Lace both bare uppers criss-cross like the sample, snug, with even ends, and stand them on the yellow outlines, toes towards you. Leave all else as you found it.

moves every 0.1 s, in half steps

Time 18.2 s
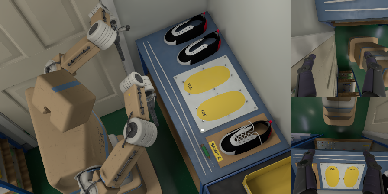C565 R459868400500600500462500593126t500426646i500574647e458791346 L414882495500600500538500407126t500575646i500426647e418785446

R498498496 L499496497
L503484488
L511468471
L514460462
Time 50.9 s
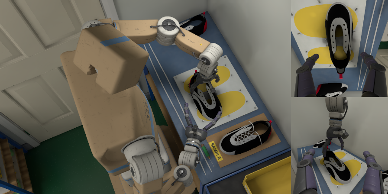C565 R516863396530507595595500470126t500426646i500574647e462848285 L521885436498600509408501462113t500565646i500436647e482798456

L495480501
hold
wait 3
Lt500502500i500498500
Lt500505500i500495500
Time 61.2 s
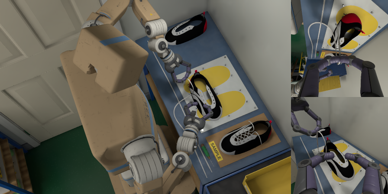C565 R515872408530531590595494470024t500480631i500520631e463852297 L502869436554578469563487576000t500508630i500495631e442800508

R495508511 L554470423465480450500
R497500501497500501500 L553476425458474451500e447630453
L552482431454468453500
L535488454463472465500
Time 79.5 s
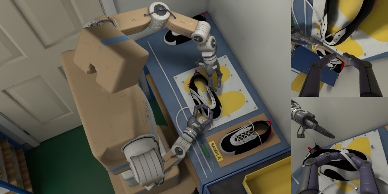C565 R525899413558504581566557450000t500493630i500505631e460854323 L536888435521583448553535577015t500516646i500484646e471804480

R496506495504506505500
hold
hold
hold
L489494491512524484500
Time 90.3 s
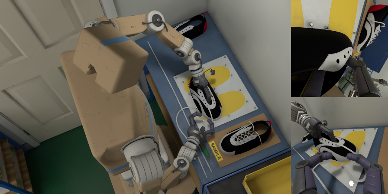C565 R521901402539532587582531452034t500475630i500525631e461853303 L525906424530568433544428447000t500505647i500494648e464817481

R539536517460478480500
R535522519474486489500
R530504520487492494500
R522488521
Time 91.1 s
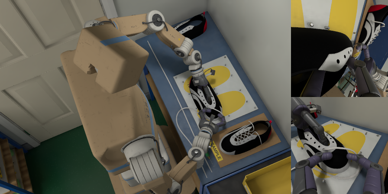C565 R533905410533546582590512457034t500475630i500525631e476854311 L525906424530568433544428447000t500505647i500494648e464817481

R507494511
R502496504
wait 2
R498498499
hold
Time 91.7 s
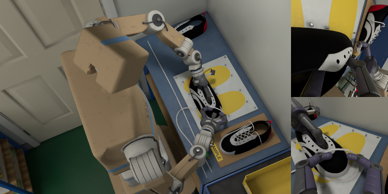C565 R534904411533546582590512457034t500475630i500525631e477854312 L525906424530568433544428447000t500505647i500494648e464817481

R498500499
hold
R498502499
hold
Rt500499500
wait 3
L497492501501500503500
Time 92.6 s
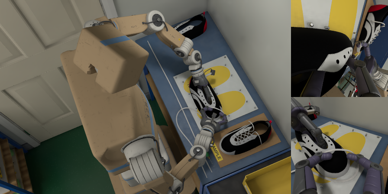C565 R534904411533546582590512457034t500474629i500525631e477854312 L525906424530568433544428447000t500505647i500494648e464817481

L496486502501504505500
Rt500500501 L497482505502506504500
L497478505502508501500
L496476507501512494500
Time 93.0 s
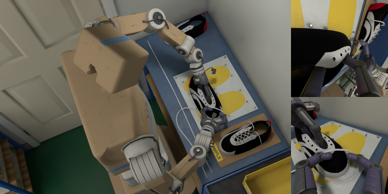C565 R534904411533546582590512457034t500474630i500525631e477854312 L525904425527569433544429445000t500505647i500494648e465814482

L498472508504516486500
L500470504505514484500
L500468500507512485500
L504468490509508494500
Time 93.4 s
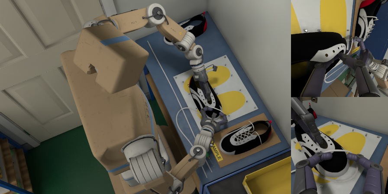C565 R534905411533546582590512457034t500474630i500525631e477854312 L525898427526569432531428438000t500505647i500494648e465809485

L507464481510504499500
R498500499 L509464473508502498500
R498500499 L509466470504506490500
L512466470496514476500
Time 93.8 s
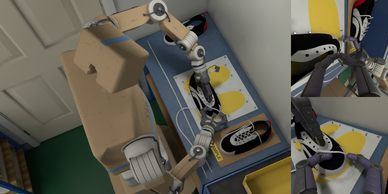C565 R534905411533546582590512457034t500474630i500525631e477854313 L527893423526572436528430434000t500505647i500494648e468804485

L514466469489522465500
R498498499 L515468467485524460500
R498500499 L516468463485524460500
L515468460485520463500
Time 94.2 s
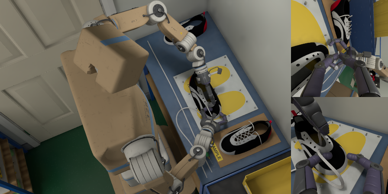C565 R534905411533546582590512457034t500474630i500525631e477854313 L530886416532559426501422438000t500505647i500494648e467807485

R498500499 L519466458485518460500
R498502499 L521464454482518454500
L522462453482518449500
R497500498 L522456453488512462500
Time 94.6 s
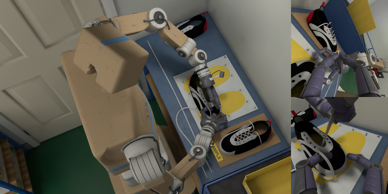C565 R534905411533546583590512457034t500475630i500525631e477853313 L535878406536537414464421451000t500505647i500494648e467813480

L522444448492506479500
L524426445
R498500499 L525410440
L526396438
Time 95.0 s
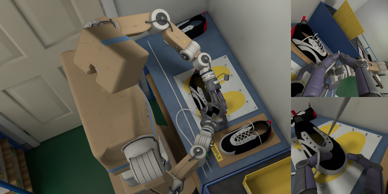C565 R534905411533546582590512457034t500475630i500525631e477854313 L540864394536530412456423455000t500505647i500494648e471809477

L524388437
L521390443501500498500
L519394446
L517404454
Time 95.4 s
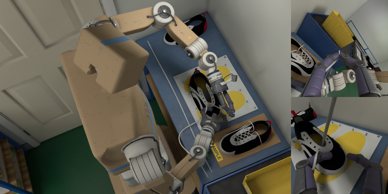C565 R534905411533546582590512457034t500475630i500525631e477854313 L545842382537530412455423455000t500504646i500494648e477796475

Rt500499500 L513424463
L507446476
L503468488
L499486495
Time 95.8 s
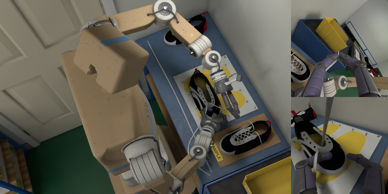C565 R534905411533546582590512457035t500474630i500525631e477854313 L547831377537531412455423455000t500504646i500494648e479789472

hold
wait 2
Rt500500501
hold
Rt500501501 L496498502
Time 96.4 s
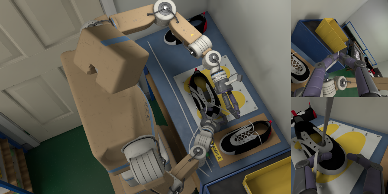C565 R534905411533546582590512457035t500474630i500525631e477854313 L547830376537530412455423455000t500504646i500494648e479789472

R498502499
L496498502
R498500499
hold
L496496502
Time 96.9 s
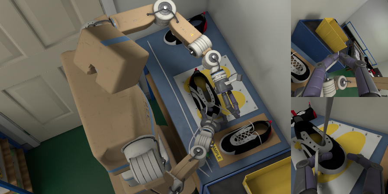C565 R534906411533546582590513457034t500475630i500525631e477854313 L547830377537530412455423455000t500504646i500494648e479789472

R495496501 L488490516
R490492501 L480484530500502500500
R482488506t500499500 L476482539500504500500
R476486509 L476482535500506500500
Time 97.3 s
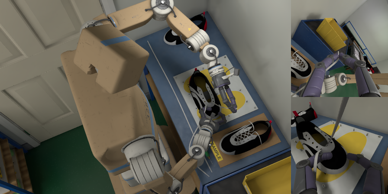C565 R532904412533546582590512457034t500475631i500525631e476854312 L544828383535530412454423455000t500504646i500494648e477787477

R469488512496494491500 L484488523
R467492512493490481500
R465496511491486473500 L497498501
R466500510491484473500
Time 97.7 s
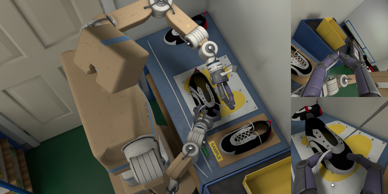C565 R527903414533547582593501463034t500474630i500525631e473854312 L543827385534530411454423456000t500504646i500494648e475786480

R471504506493488477500
R480504502495492485500
hold
R496498500499498497500
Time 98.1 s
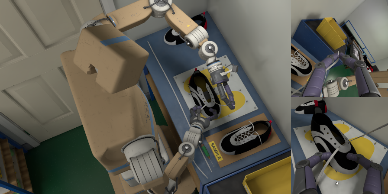C565 R523904415533546582594488469034t500474630i500525631e471854311 L543827385534530411454423456000t500504646i500494648e475786480

R498498499
hold
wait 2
R489496507
R481492512499502502500
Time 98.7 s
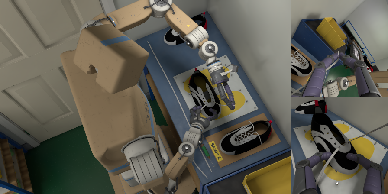C565 R522904416533546583594488470035t500474630i500525631e471854312 L543827385534530411454423456000t500504646i500494648e475786480

R482480510504508509500
R493472503507514519500
R507468500510518525500
R517472499509518527500
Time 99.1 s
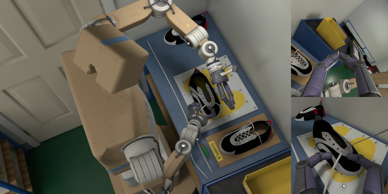C565 R521900417534546582592500461035t500474630i500525631e467854313 L543827385534530411454423456000t500504646i500494648e475786480

R524480498508514521500
R529490499506510513500
R528500501503504507500
R521506501
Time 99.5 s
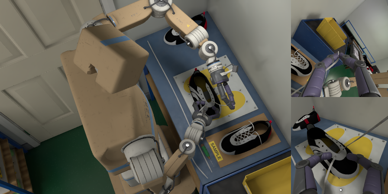C565 R526898417535547581588512455035t500474630i500525631e469854315 L543827385534530411454423456000t500504646i500494648e475786480

R512504500
hold
hold
hold
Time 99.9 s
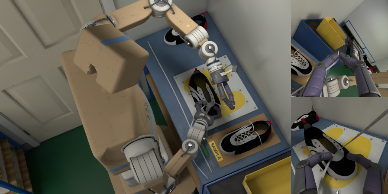C565 R528899417535547581589512455035t500474630i500525631e470854315 L543827385534530411454423456000t500504646i500494648e475786480

R500508500
R500516500501500498500
R500510500
R498502499
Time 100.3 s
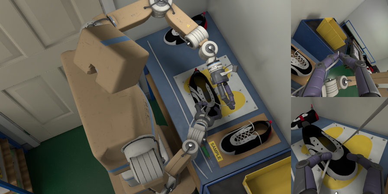C565 R528901417535546581589512455035t500474630i500525631e471854316 L543827385534530411454423456000t500504646i500494648e475786480

hold
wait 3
R498498499
R498500499
R498502499
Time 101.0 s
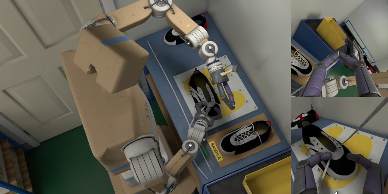C565 R528902417535546581589512455035t500474630i500525631e471854316 L543827385534530411454423456000t500504646i500494648e475786480

R500502500
R498502499
hold
Rt500501500
hold
L498496499
R498502499 L499494497
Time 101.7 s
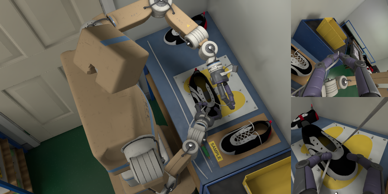C565 R528902417535546582589512455034t500474630i500525631e471854316 L543827385534530411454423456000t500504646i500494648e475786480

L500490496
L499488495
L499488495
L499490495
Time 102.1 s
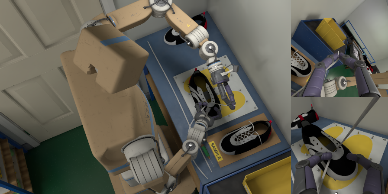C565 R528902417535546582589512455034t500474630i500525631e471854316 L543825384534530411454423456000t500504646i500494648e476785480

L500490496
L500488496
L496498500
hold
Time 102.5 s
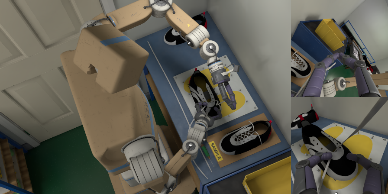C565 R528902417535546582589512455034t500475630i500525631e471854316 L543824383534530411454423456000t500504646i500494648e476784479

hold
L500498500
hold
Lt500501500i500502499
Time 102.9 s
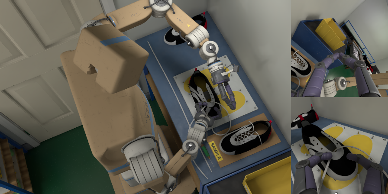C565 R528902417535546582589512455034t500475630i500525631e471854316 L543825384534530411454423456000t500504646i500494648e476785479

Rt500500501
L496500500t500500499
L496502502t500498499i500504498
Lt500497499i500505498
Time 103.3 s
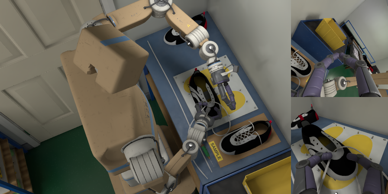C565 R528902417535546582589512455034t500475630i500525631e471854316 L543825384534530411454423456000t500506647i500493648e476785479

Lt500496499i500506497
hold
Lt500498499i500505498
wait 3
L497496498t500497498
hold
Rt500499501 Li500505497
Li500506497
Lt500496499i500507497
Lt500496498
R497490501t500499500 L493508512
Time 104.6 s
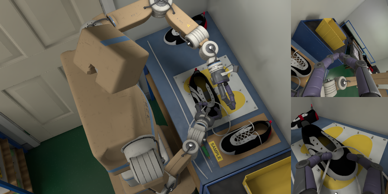C565 R529902417535546582589512455034t500474630i500525631e471854316 L543825384534530411454423456000t500506646i500493647e476785480

R498474503 L487526529t500497498i500506497
R500462488492488498500 L479544550
R503464457480466495500t500501500 L470556564
R506480429465448488500 L466566575t500499499i500503498
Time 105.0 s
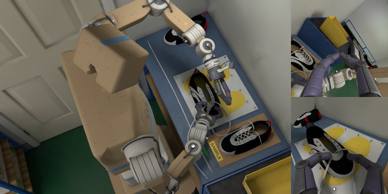C565 R528897414528551582593508464035t500474630i500525631e475854311 L540834393534530411454423456000t500506646i500494647e471789486

R506504414456442480500t500502500i500499500 L465572580498500499500t500506500i500496499
R505520419449442483500t500505500i500495500 L465574584t500512500i500488500
R503526429441444490500 L463576587t500513500i500487500
R504524444430446495500i500495500 L465572584500500500500
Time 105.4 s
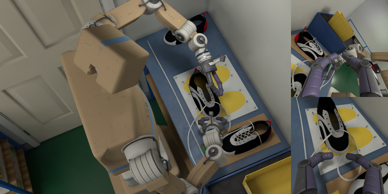C565 R529900398504575566600492503027t500478630i500522631e496847305 L533849411535530411454423456015t500517646i500485647e463797494

R504522451422446497500t500502500i500495500e625426602 L467566576t500503500i500495500
R505512461432454496500t500502500e608420603 L473554563i500499500
R505504473454472498500t500503500e572436574 L479540546
R500500484477486500500t500499499i500498499e535462542 L485522524
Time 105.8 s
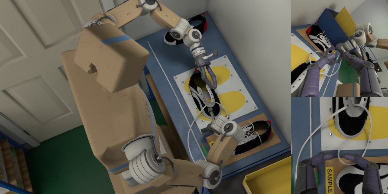C565 R529904390492596528594498534020t500481630i500517631e515835321 L528861425535529411454423456023t500520646i500481647e457803497

R499498490t500501499i500495498 L491508506t500499500
Rt500499500i500499500 Li500501500
Rt500502499i500497499
Rt500502500i500502501
